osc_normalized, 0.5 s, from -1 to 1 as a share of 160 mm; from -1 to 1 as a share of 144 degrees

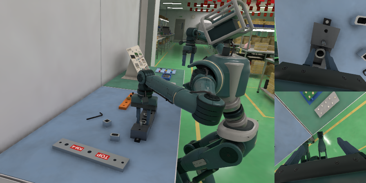R 317 -178 227, 0 0 -100, 0 -100 0, 110. L 202 451 47, 0 0 -100, 90 44 0, 33. Base. Camera -264 1072 458, 60 -73 -33, -76 -65 5

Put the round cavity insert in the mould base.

[0.000, 0.000, 0.000, 0.000, 0.000, 0.000, -1.00, 0.000, 0.000, -0.014, 0.000, 0.000, 0.000, 1.00, 0.000, 0.000, 0.000]
